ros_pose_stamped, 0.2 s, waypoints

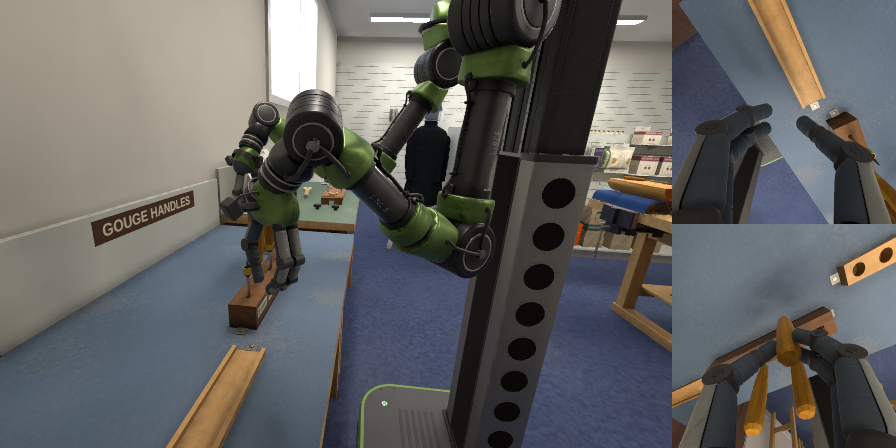R 586 -34 986, -2 -2 -100, -38 -93 3, 13, tips 0 -14 143, 12 17 146, -12 16 146. L 411 369 968, 5 8 -100, 83 -56 0, 27, tips 0 23 146, 12 -21 147, -12 -21 147. Base. Camera 272 802 1185, 8 -96 -28, -99 -10 4
right_pose: {position: {x: 0.5858, y: -0.0344, z: 0.9863}, orientation: {x: 0.981, y: -0.191, z: -0.009, w: 0.013}}
right_gripper: {position: 0.0129}
right_thumb: {thumb_x: 0.0000, thumb_y: -0.0135, thumb_z: 0.1435}
right_index: {index_x: 0.0115, index_y: 0.0169, index_z: 0.1459}
right_middle: {middle_x: -0.0115, middle_y: 0.0162, middle_z: 0.1460}
left_pose: {position: {x: 0.4112, y: 0.3687, z: 0.9679}, orientation: {x: -0.882, y: -0.469, z: -0.040, w: 0.021}}
left_gripper: {position: 0.0268}
left_thumb: {thumb_x: 0.0000, thumb_y: 0.0226, thumb_z: 0.1456}
left_index: {index_x: 0.0115, index_y: -0.0211, index_z: 0.1466}
left_middle: {middle_x: -0.0115, middle_y: -0.0214, middle_z: 0.1468}
base: {forward: 0.0000, left: 0.0000, turn_left: 0.000}

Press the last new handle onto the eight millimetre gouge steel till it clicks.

right_pose: {position: {x: 0.5801, y: 0.0324, z: 1.0077}, orientation: {x: 0.981, y: -0.191, z: -0.006, w: 0.011}}
right_gripper: {position: 0.0006}
right_thumb: {thumb_x: 0.0000, thumb_y: 0.0121, thumb_z: 0.1289}
right_index: {index_x: 0.0115, index_y: -0.0070, index_z: 0.1350}
right_middle: {middle_x: -0.0115, middle_y: -0.0077, middle_z: 0.1351}
left_pose: {position: {x: 0.4111, y: 0.3688, z: 0.9678}, orientation: {x: -0.882, y: -0.469, z: -0.040, w: 0.021}}
left_gripper: {position: 0.0271}
left_thumb: {thumb_x: 0.0000, thumb_y: 0.0227, thumb_z: 0.1456}
left_index: {index_x: 0.0115, index_y: -0.0217, index_z: 0.1466}
left_middle: {middle_x: -0.0115, middle_y: -0.0218, middle_z: 0.1467}
base: {forward: 0.0000, left: -0.0002, turn_left: 0.000}
